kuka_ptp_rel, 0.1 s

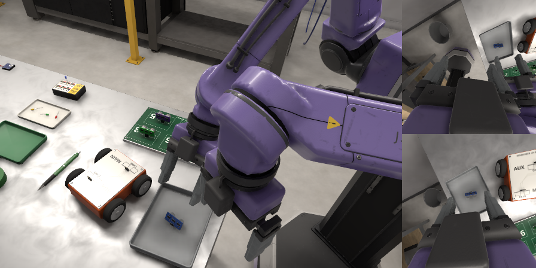R joints 157 -2 -3 118 54 -18 -60, 542 -224 126, 48 16 -86, 31 -95 0, 70. L joints 121 -11 62 46 -10 -109 84, 552 -72 236, 0 0 -100, 0 -100 0, 94. Torso joints 656. Camera 732 68 639, -43 -55 -72, -82 57 6

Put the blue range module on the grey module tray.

R: PTP_REL {A1 0.06, A2 0.02, A3 0.02, A4 0.08, A5 -0.02, A6 0.04, A7 -0.01}
L: PTP_REL {A1 0.04, A2 0.05, A3 0.01, A4 0.10, A5 -0.02, A6 0.05, A7 0.01}
